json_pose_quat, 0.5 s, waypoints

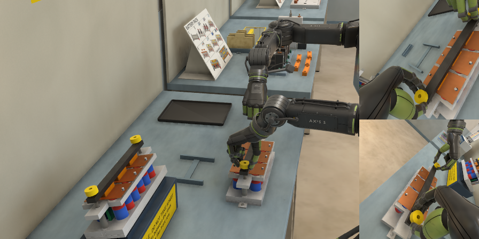R 432 115 127, 0 0 -100, 10 99 0, 21, tips 15 27 124, 24 63 125, 6 65 125, -10 40 63, -21 40 56. L 474 382 126, 0 -1 -100, -81 58 0, 21, tips 14 -30 123, 24 -66 125, 6 -66 125, -10 -40 61, -21 -40 55. Base. Camera 460 1640 822, 14 -90 -40, -99 -14 -4
{"right": {"position": [0.432, 0.115, 0.127], "rotation": [0.001, 0.050, 0.999, -0.002], "gripper": 0.021, "thumb": [0.015, 0.027, 0.124], "index": [0.024, 0.063, 0.125], "middle": [0.006, 0.065, 0.125], "ring": [-0.010, 0.040, 0.063], "little": [-0.021, 0.040, 0.056]}, "left": {"position": [0.474, 0.382, 0.126], "rotation": [0.002, 0.457, -0.890, 0.002], "gripper": 0.021, "thumb": [0.014, -0.030, 0.123], "index": [0.024, -0.066, 0.125], "middle": [0.006, -0.066, 0.125], "ring": [-0.010, -0.040, 0.061], "little": [-0.021, -0.040, 0.055]}, "base": [0.000, 0.000, 0.000]}

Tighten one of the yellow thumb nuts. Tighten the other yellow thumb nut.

{"right": {"position": [0.432, 0.116, 0.127], "rotation": [0.000, 0.439, 0.898, -0.002], "gripper": 0.007, "thumb": [0.018, 0.051, 0.116], "index": [0.021, 0.052, 0.121], "middle": [0.005, 0.051, 0.119], "ring": [-0.010, 0.040, 0.057], "little": [-0.021, 0.040, 0.053]}, "left": {"position": [0.475, 0.381, 0.127], "rotation": [0.001, 0.069, -0.998, 0.002], "gripper": 0.006, "thumb": [0.018, -0.056, 0.114], "index": [0.022, -0.050, 0.120], "middle": [0.006, -0.052, 0.119], "ring": [-0.010, -0.041, 0.057], "little": [-0.021, -0.040, 0.052]}}
